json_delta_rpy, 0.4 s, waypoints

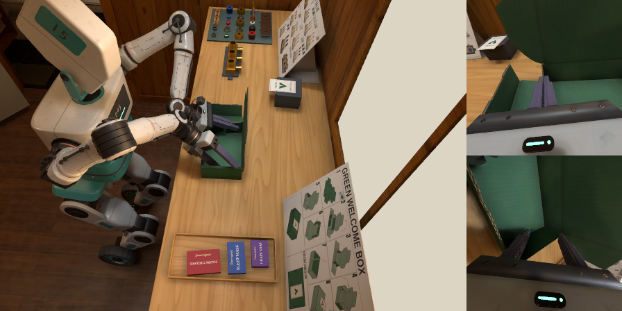R 525 -61 61, 67 -11 -73, 71 -20 68, 76. L 534 147 43, 86 16 -48, 18 -98 0, 2. Base. Camera 595 -702 1029, -4 58 -81, 99 11 2

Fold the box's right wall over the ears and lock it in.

{"right": {"position": {"x": -1.3, "y": -5.0, "z": -7.8}, "rotation": {"roll": -6.5, "pitch": 2.8, "yaw": 7.3}, "grip": 0.58}, "left": {"position": {"x": 0.3, "y": 0.9, "z": -5.3}, "rotation": {"roll": 0.1, "pitch": 0.3, "yaw": 0.1}, "grip": 0.00}}
